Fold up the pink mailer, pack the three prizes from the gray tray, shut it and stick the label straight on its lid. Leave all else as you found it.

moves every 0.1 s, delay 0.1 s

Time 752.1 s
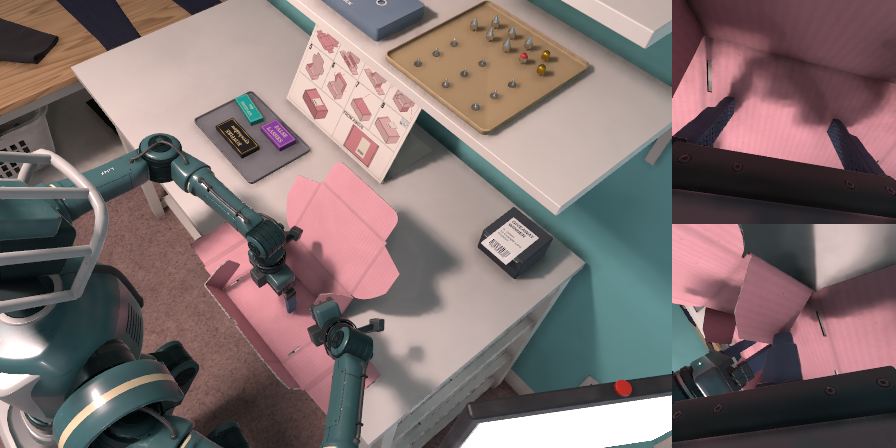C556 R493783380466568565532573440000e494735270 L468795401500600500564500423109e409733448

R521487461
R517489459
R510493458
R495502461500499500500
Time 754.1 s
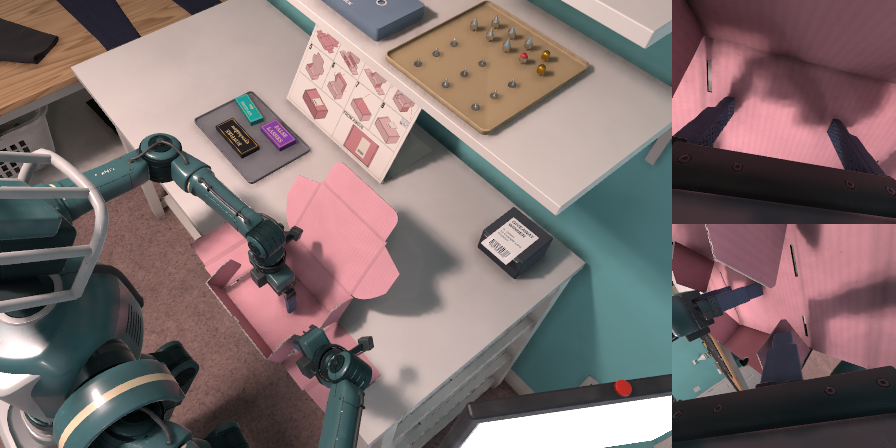C556 R480783369450568553546573450000e493735268 L468795401500600500564500423109e409733448

R473514513500490500500
R474513505500492500500
R479511500500495500500
R488506499
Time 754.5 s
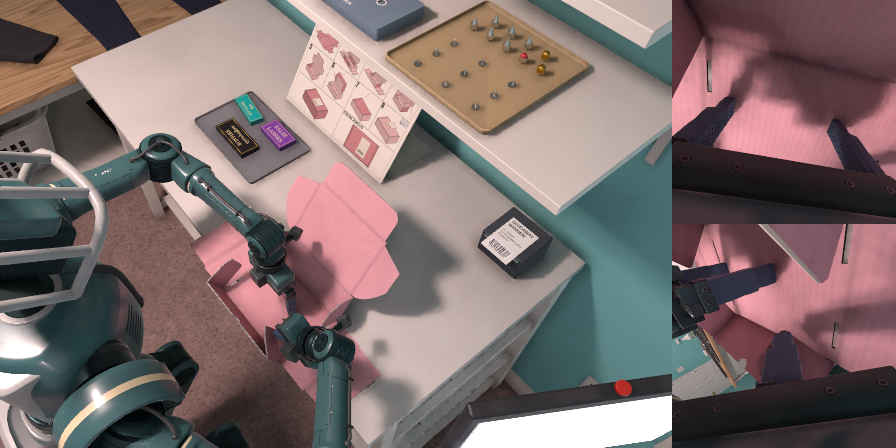C556 R469788374444569546553573457000e495739274 L468795401500600500564500423109e409733448

R499501499
R519492499500504501500
R536484496500509500500
R538484486500513500500
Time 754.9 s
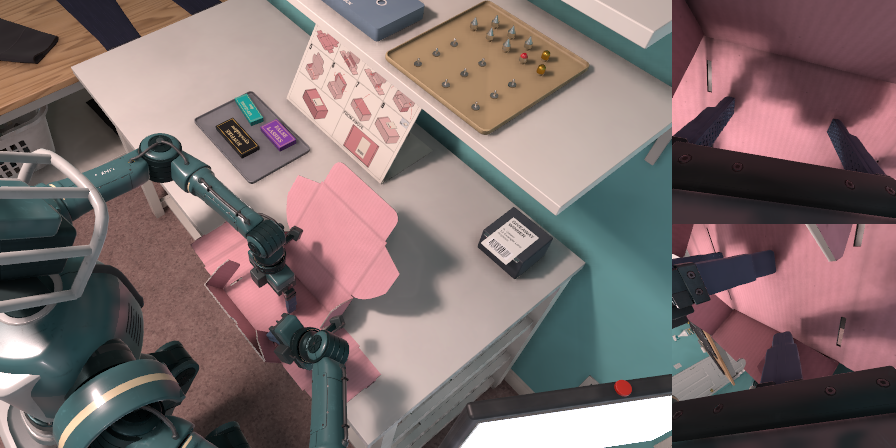C556 R472787373445568548551573455000e494737272 L468795401500600500564500423109e409733448

R532489477500513500500
R518494483500508500500
R506498495
hold
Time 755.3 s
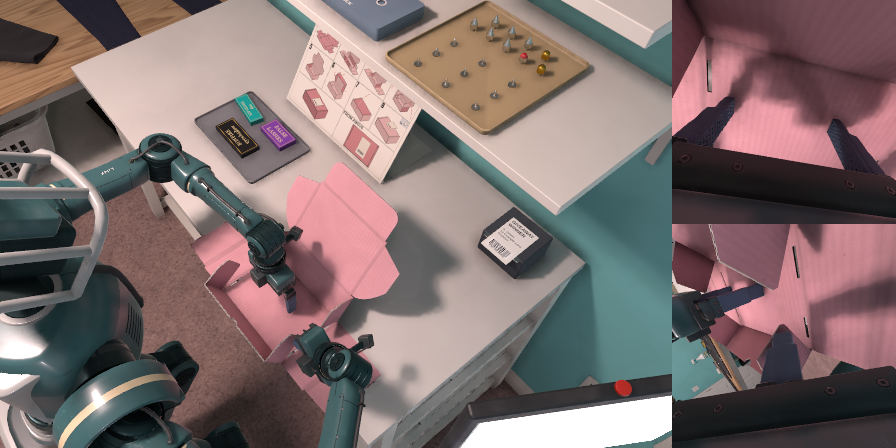C556 R483782366453568556544573448000e491733263 L468795401500600500564500423109e409733448

hold
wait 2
R501501501
R501502501
hold
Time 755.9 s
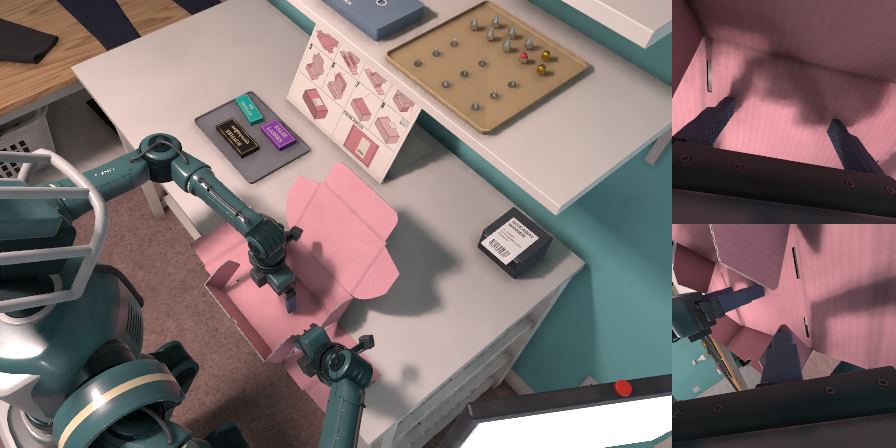C556 R483782366453568556544573448000e491733264 L468795401500600500564500423109e409733448

hold
hold
R513494484
R525488467500501500500
R528492459499502500500
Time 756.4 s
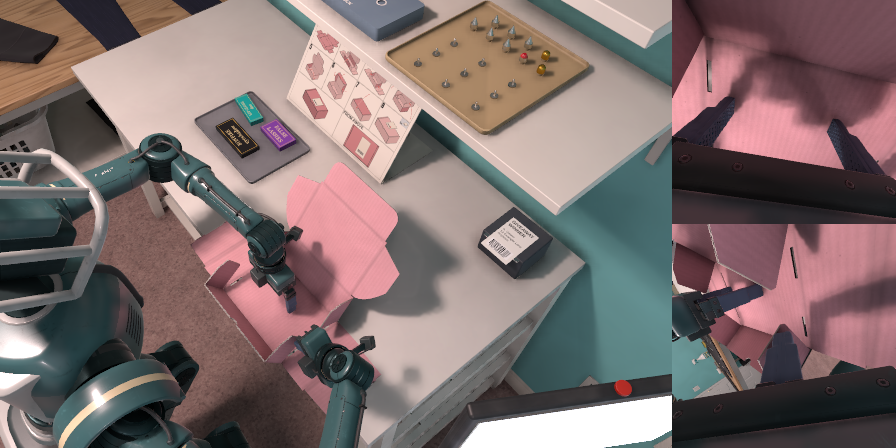C556 R487781362453568556544573448000e488730259 L468795401500600500564500423109e409733448

R526500459498504499500
R524508458498506498500
R523514457497507498500
R522518458496507498500
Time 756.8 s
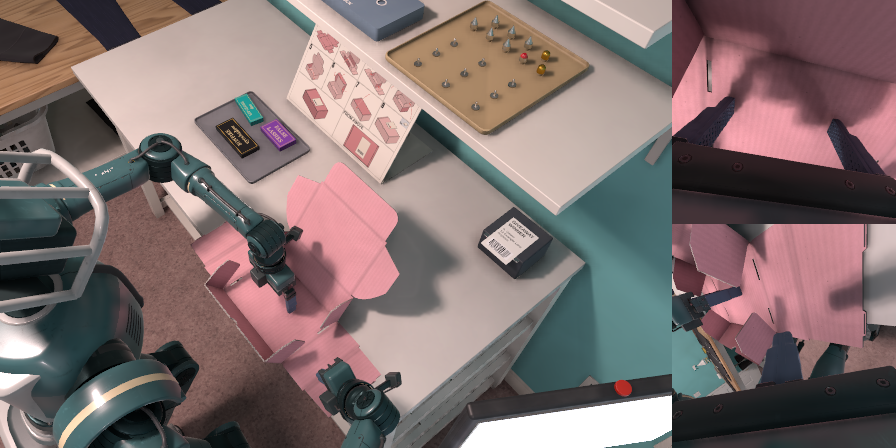C556 R498781343459571557542571443000e481724249 L468795401500600500564500423109e409733448

R520522462496507498500
R514533473
R507540487499502499500
R495527506
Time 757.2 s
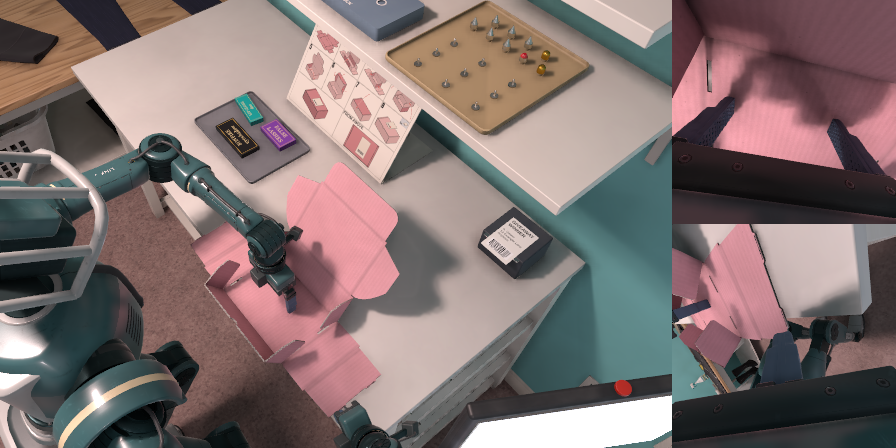C556 R505793329465574557539568437000e479723247 L468795401500600500564500423109e409733448

R486506519
R486485518501502501500
R491469514503503502500
R492459522506502503500
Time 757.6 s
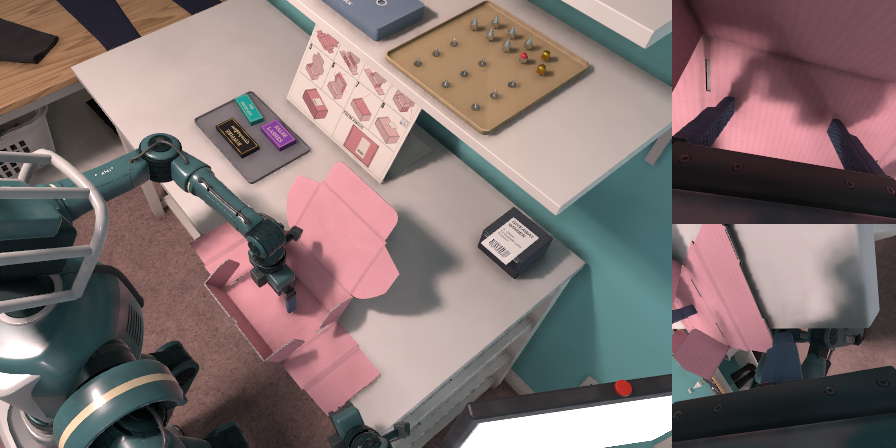C556 R501793333466573559537568436000e478722246 L468795401500600500564500423109e409733448

R494457528506501504500
R490464537506500504500
R485476545506500504500 L499509500
R481490547e518513518
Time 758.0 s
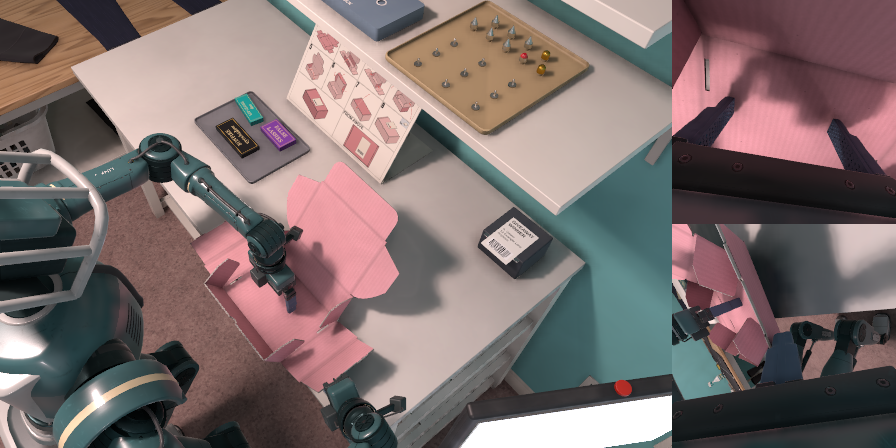C556 R497777347463567565533575442000e481724249 L468795401500600500564500423109e409733448

R480501545502500501500e519512521
R482504535
R486505523
R492503511
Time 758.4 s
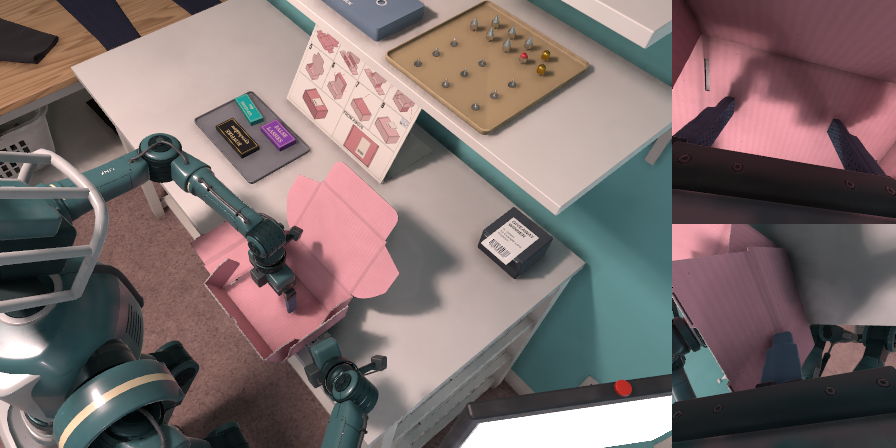C556 R488776364462564567531577444000e487728257 L468795401500600500564500423109e409733448

R500501501
R512497486
R522493473
R524495471
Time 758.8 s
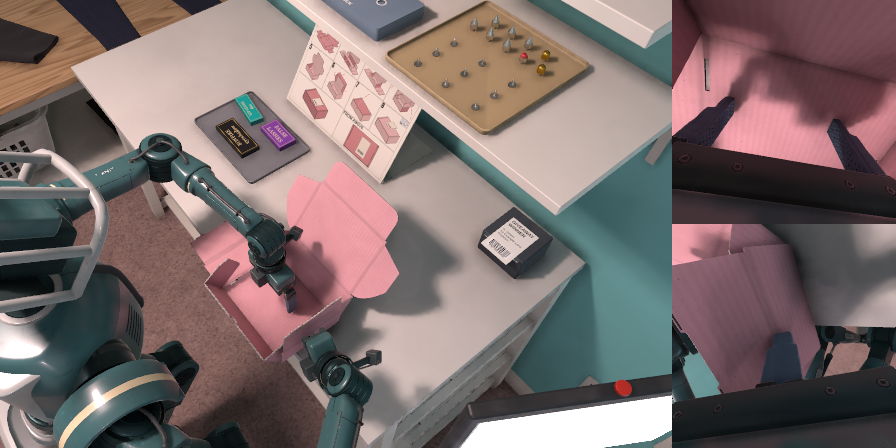C556 R490775361462564567531577444000e485726254 L468795401500600500564500423109e409733448

R522501474500499500500
R520504476
R521506475500499500500
R524512471
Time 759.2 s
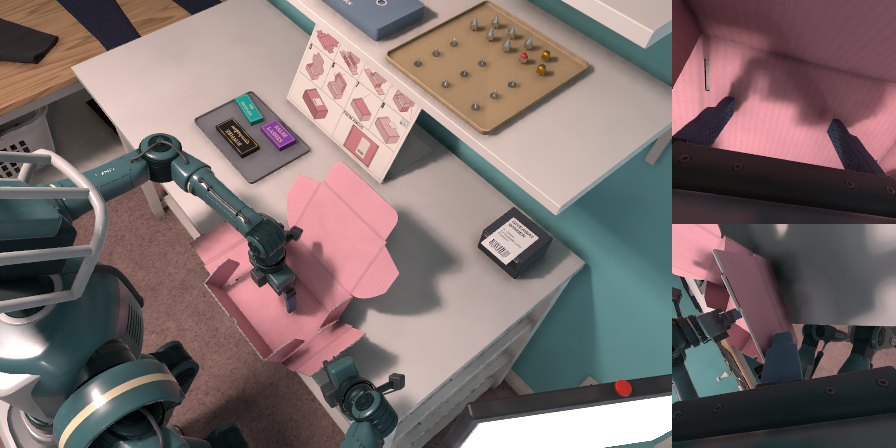C556 R500775350462564567532577445000e482724250 L468795401500600500564500423109e409733448

R525518469500499500514 L499506500500502500500
R516514480 L498493500500508500500
R506507495499500500526 L497477500500515501500
R500503502 L497464500500518500500
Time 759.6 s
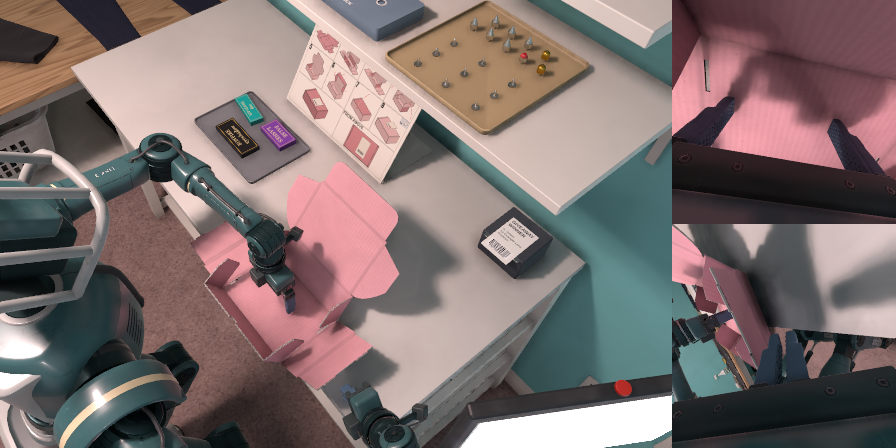C556 R508781339461564566532577445016e481724249 L468792401500600500557500418110e409730449

R499502502499499499522 L497462499500519500500
R499503501 L497462499500519500500
R499503501499500500519e501500501 L497465500500520500500e499479502
R499503501 L498479500500527500500e500485501
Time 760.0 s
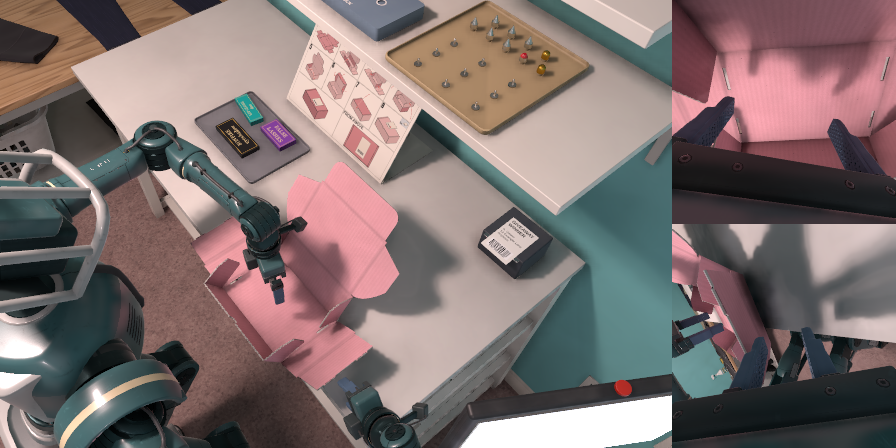C556 R508782340461565565534576444046e482725250 L466776401500600500531500405110e409721450

R499503501500500500519 L500494500500534501500
R500503501500499500500 L501500500500537501500
R500503501 L500500500500537500500
L500501500500537500500
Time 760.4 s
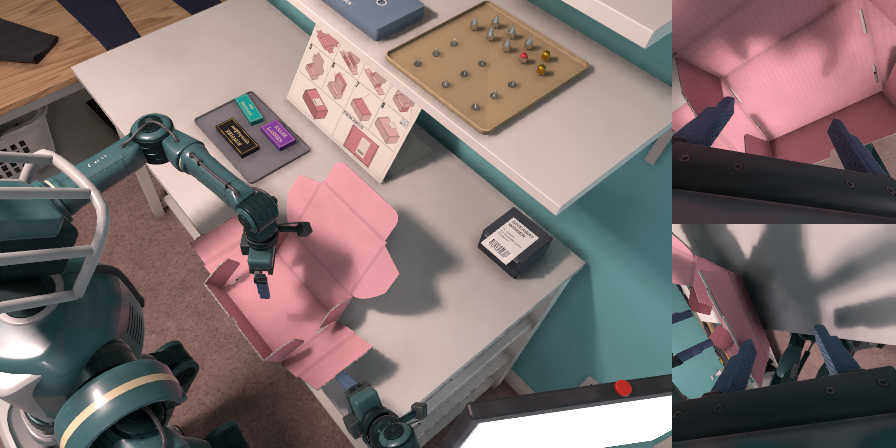C556 R508783341461565565534576444070e482725250 L466772401500600500481500402110e409721450

L498500503500536500500
L487494516500530500500
L475489531500522500500e471492524
L470492537500519500500
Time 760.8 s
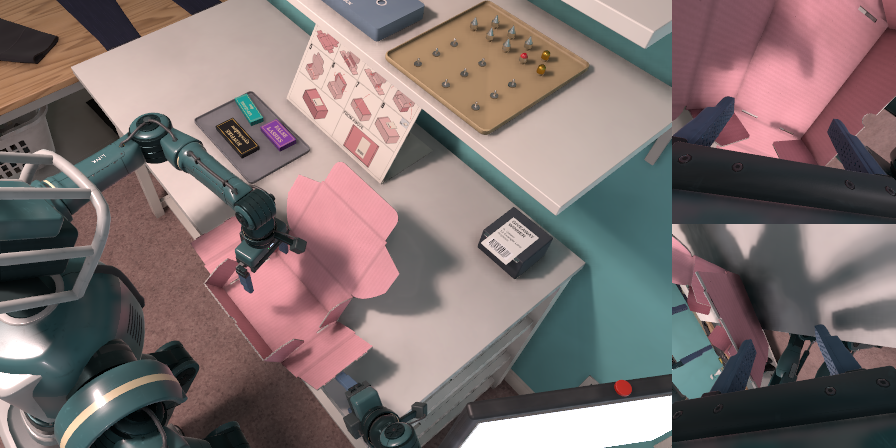C556 R508784341461565565534576444070e482725251 L462770406500600500437500423110e402719456

L471499534500517500500
L482502521500510501500
hold
R500500500
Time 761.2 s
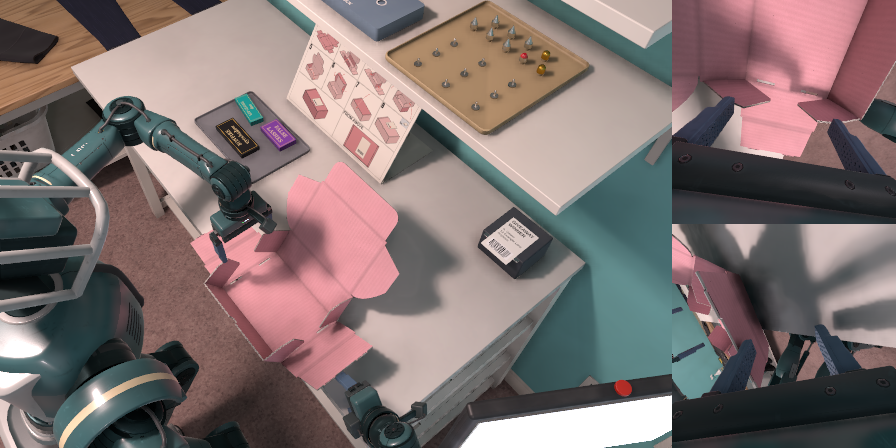C556 R508783341461565565534576444070e482725251 L452769418500600500423500437110e392720462

L501500499500500500500
hold
hold
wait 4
L500512503
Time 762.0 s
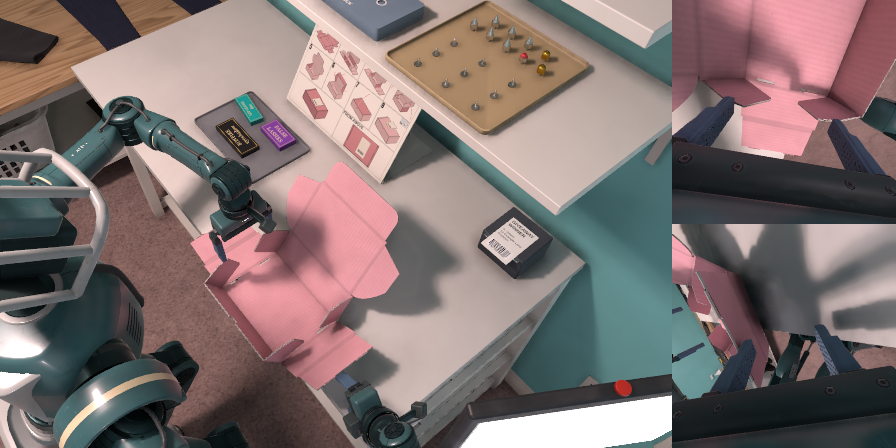C556 R508783341461565565534576444070e482725251 L453769417500600500423500437110e392719462

R499499500 L500522506500500500485
L500518504
R500500500 L500509500500500500476
L500509498
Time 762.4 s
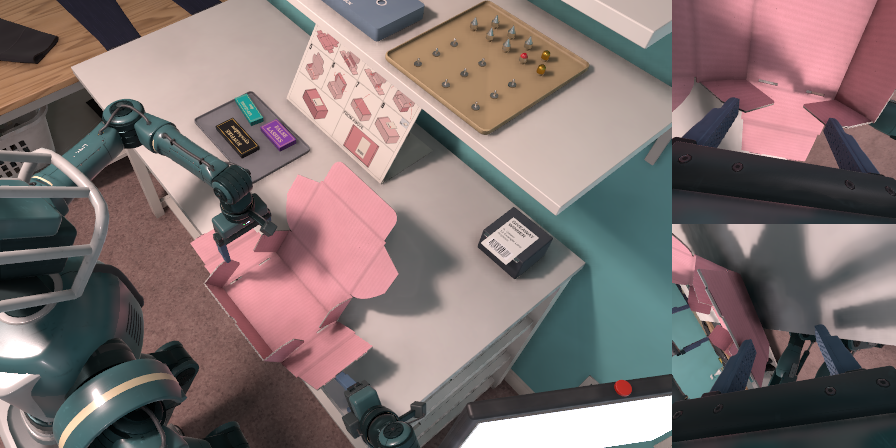C556 R507783341461565565534576444070e482725250 L453774419501600501423501437090e391722463

L500509498499500502479
L501509497
L501509497499500501480
L501510497499500501500
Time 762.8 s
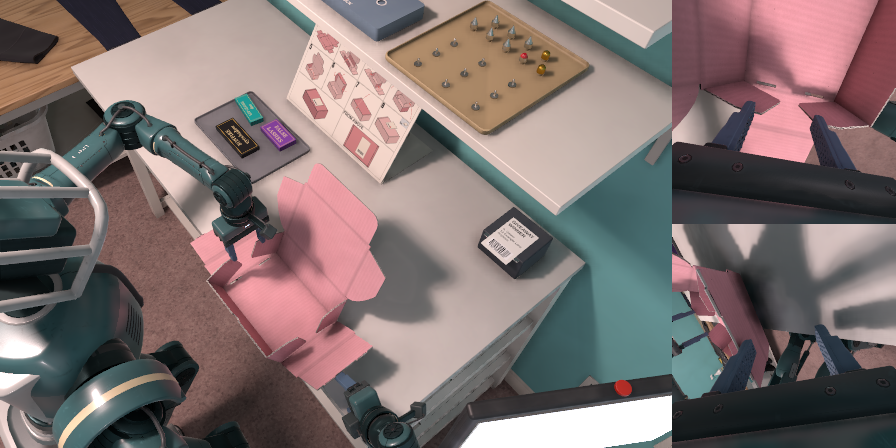C556 R507783341461565565534576444070e482725250 L453776418501600501423501436059e392723462

R499498503 L501511498499500501481
R492489515500499500500 L501512498
R484480529500498500500 L501511499499500501486
R480476533500496500500 L501512501
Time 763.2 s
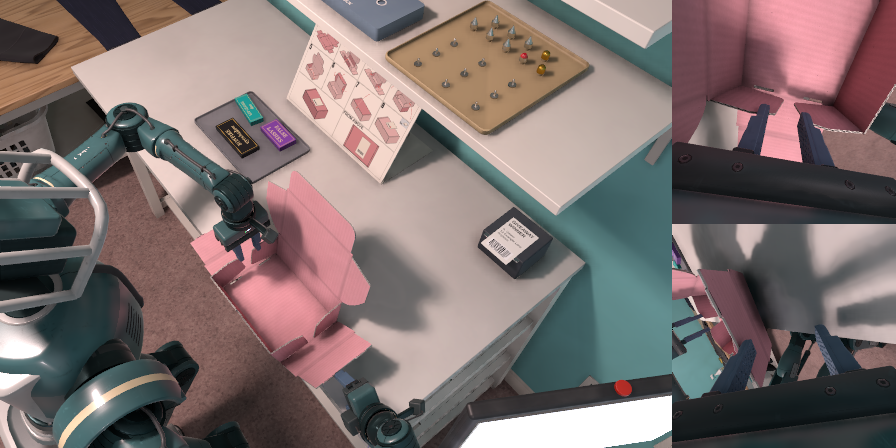C556 R505780345460565564534576445070e483725252 L453778416501600501423501436029e393724462

R478478532500496500500 L501510501499500501489
R475485533500496500500
R472491535500495500500
R472498535500495500500e515509522
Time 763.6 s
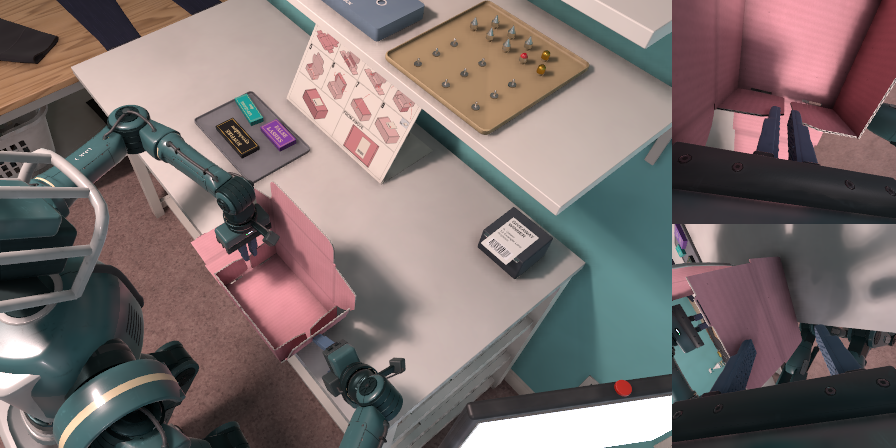C556 R494772359456566562538575447070e488728258 L454780416500600500423500436011e393725461

R474504532500496500500e514509523
R480507526500496500500e512507521
R485507520499497500500
R492507514494499495500
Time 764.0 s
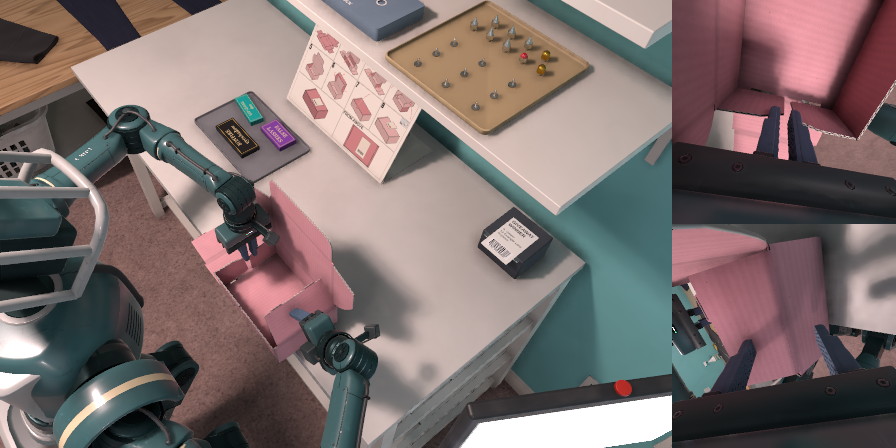C556 R483773372452566558541575449070e493732267 L454780416500600500423500436011e393725461

R498507510489499491500
R502507508486499489500
R504508507485500488496
R505510505485501488500
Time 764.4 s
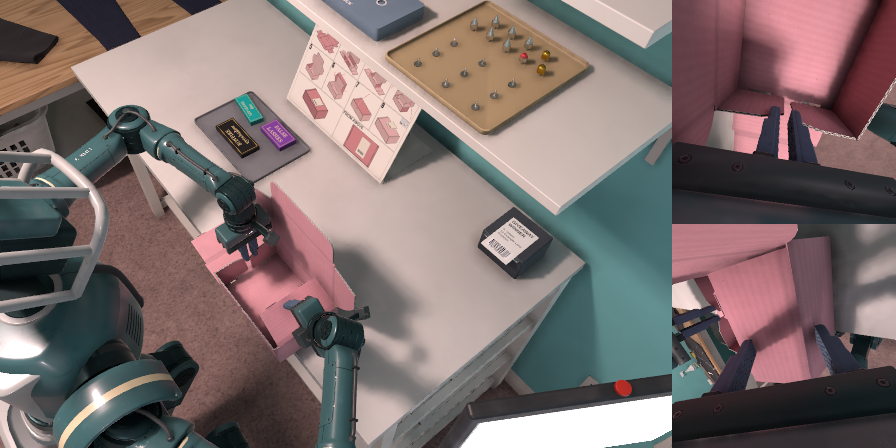C556 R482776376462580546551560438070e498731277 L454780416500600500423500436011e393725461

R505511504486501489494
R506511504488500490500 L500505501
R507512504490500492493
R507512503491500493500
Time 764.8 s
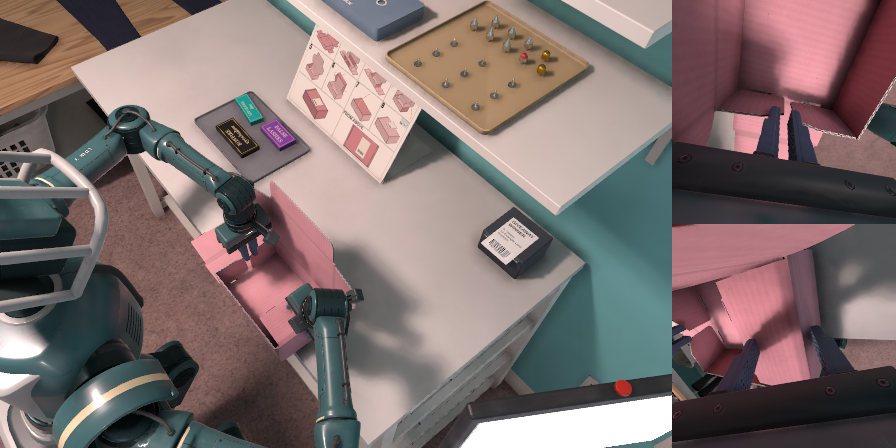C556 R484780378476593529559538429058e501729287 L454780417500600500423500436011e393725461

R507512502492500494492
R507510501492500494500
R507510502492500493490
R507510501491500492492e503495519
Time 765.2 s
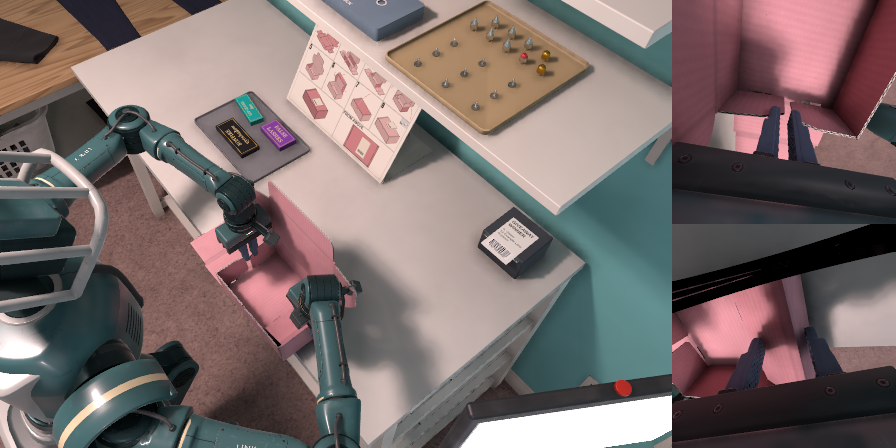C556 R487784378485597517562523425044e503729295 L454780417500600500423500436011e393725461

R505510500490500492490
R505509499490501492495
R505508498491500492496
R505506500496499489500
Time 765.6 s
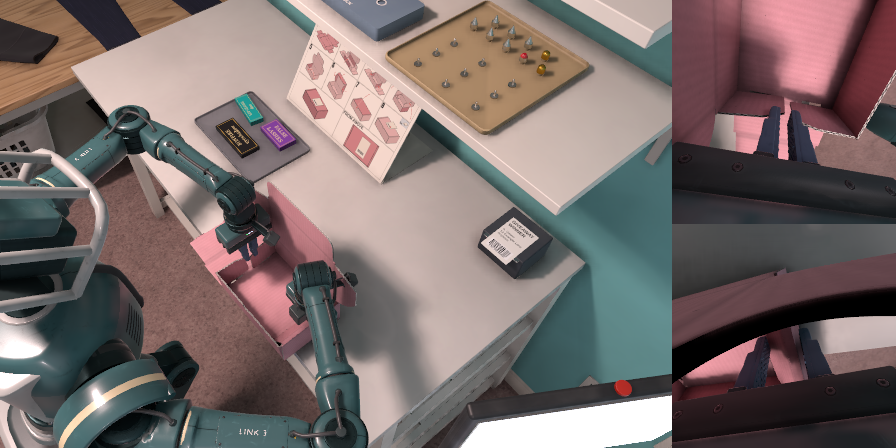C556 R489787378498600504564504423036e503727303 L454780417500600500423500436011e393725461

R506505501501499487500
R507504501503499486500
R507504500503498485500
R507503501503498485500
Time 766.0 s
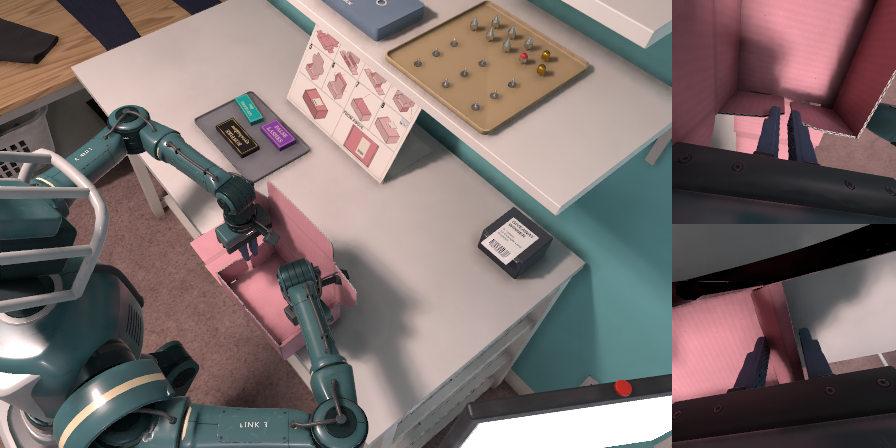C556 R491789379517598505564492424036e503727304 L454780417500600500423500436011e393725461

R506502501503498485503
R506502501503498485500
R507503500503498485504
R507504500503499485500e500500506
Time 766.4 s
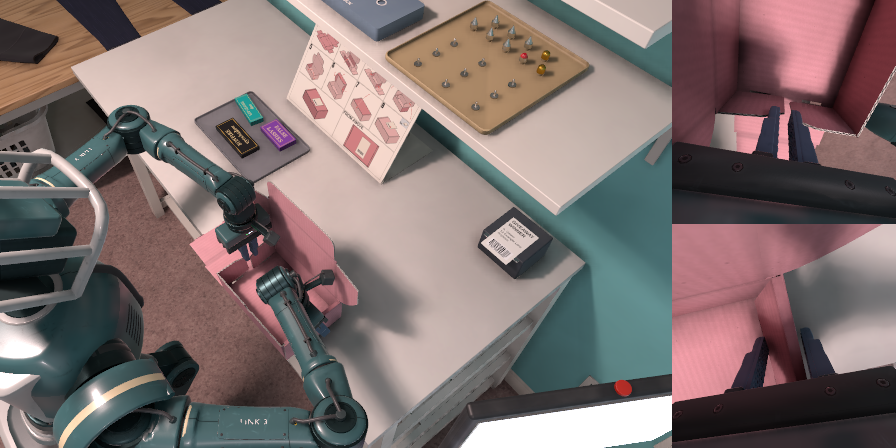C556 R493789379539591511564482425041e503728306 L454780417501600500423500436012e393725461

R507504500502499486487
R507503498501499492500
R507503495500500497490
R507503494499501498490
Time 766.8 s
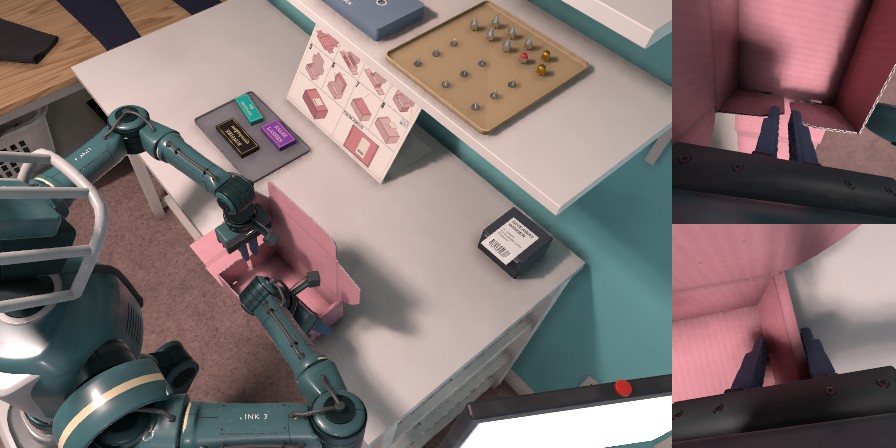C556 R495788379552584516563476426032e503727306 L454780417501600500423501436012e393725461

R507502494498502499490
R505501495498501500477
hold
R502502498499501499500
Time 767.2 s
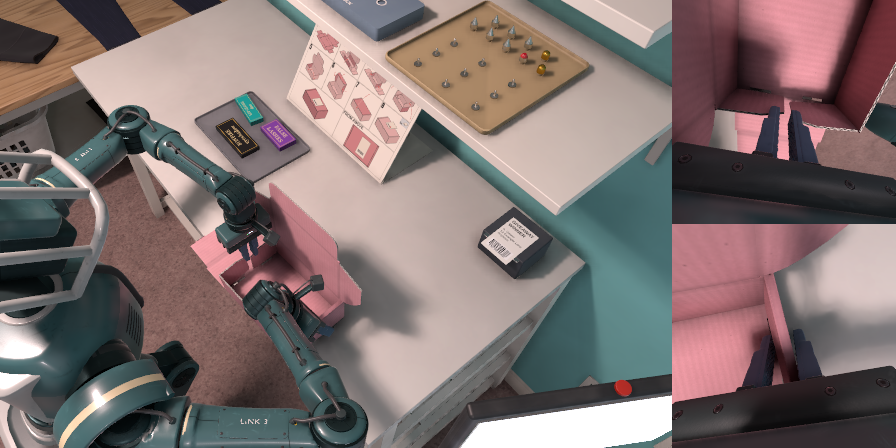C556 R497788378551584517563476426022e503727303 L454780417501600500423500436012e393725461

R502503498498502498490
R503505499
R503509499497502498504
R503515499
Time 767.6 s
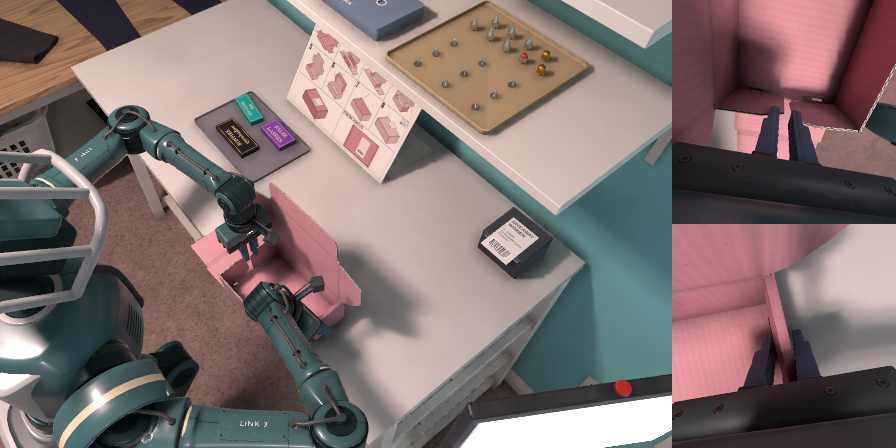C556 R497788378551584517563477426021e503727303 L454780417501600500423501436012e393725461

R503520498497502498505
R502526499498501499500
R501528499500502500500
R499523501504502504490
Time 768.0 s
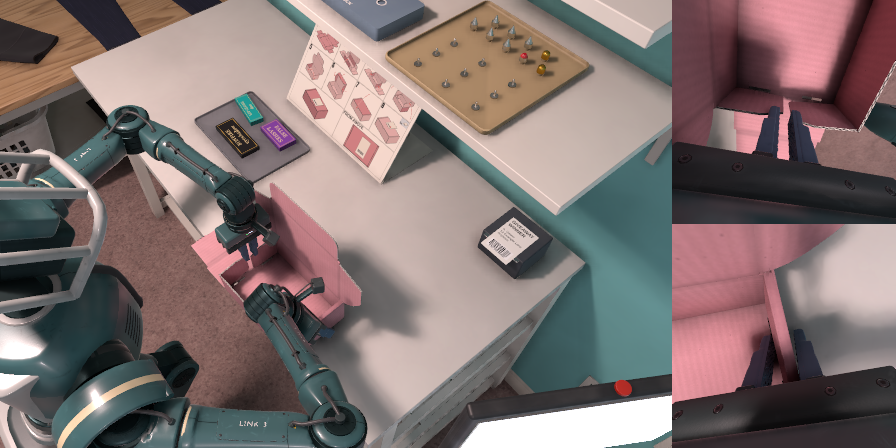C556 R497791378551584519564478426024e503729302 L454780417501600500423501436012e393725461

R498517502506503507500
R497510503509502508500
R497504504510501507500
R498503503507501504494e499499489
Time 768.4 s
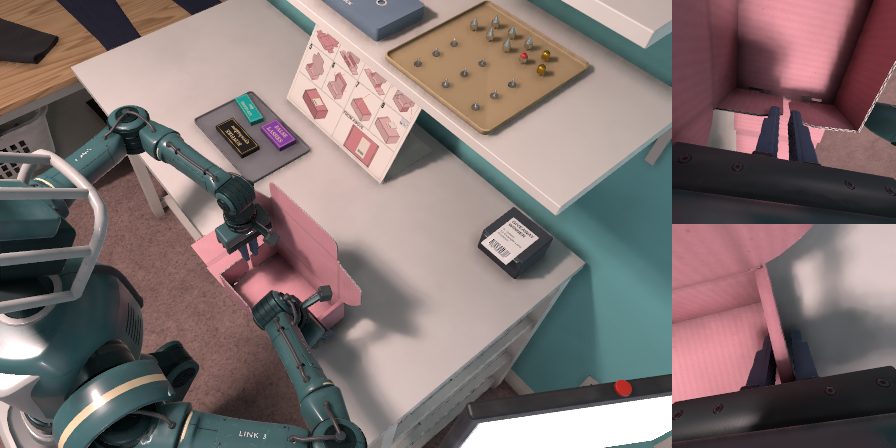C556 R496792379540587528564496423016e502730294 L454780417501600500423500436011e393725461

R499503502503500500497
R499503502
hold
hold
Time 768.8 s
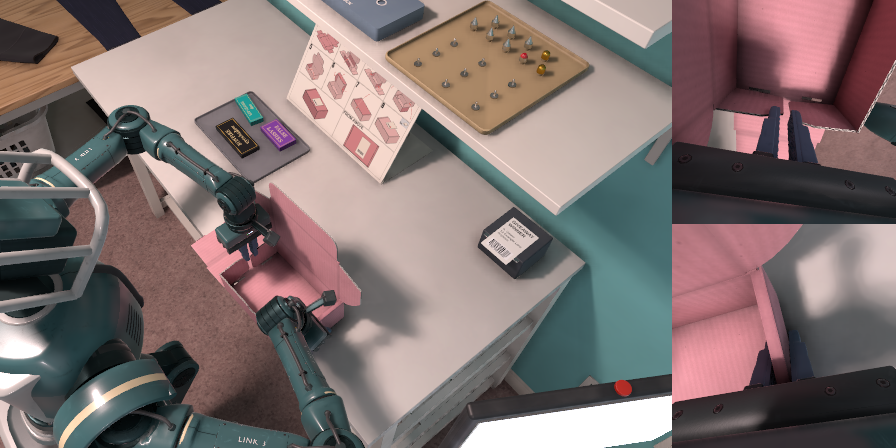C556 R496792379538587532564500423013e502729293 L454780417500600500423500436011e393725461

R500500500500500500500 L500500500500500500500
hold
L500501500
R500501501
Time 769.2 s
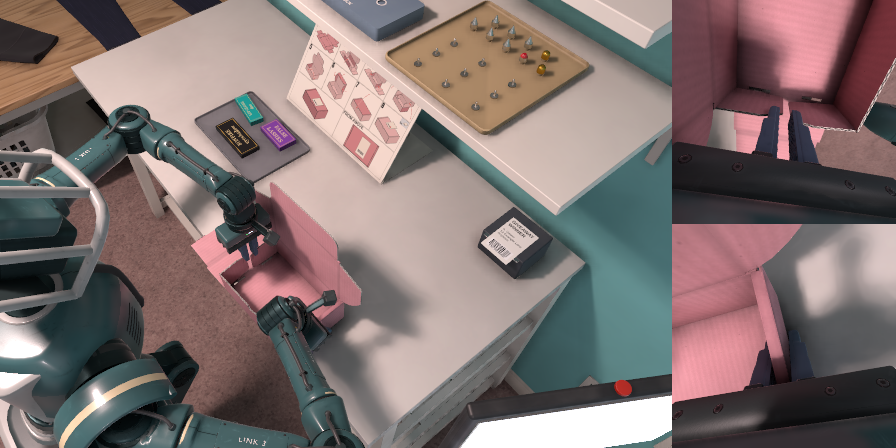C556 R496792379538587532564500423013e502729293 L454780417501600500423500436012e393725461

hold
R500501501500500500494
R500502501 L500491500
R500504501500500499500 L500474500500500500497
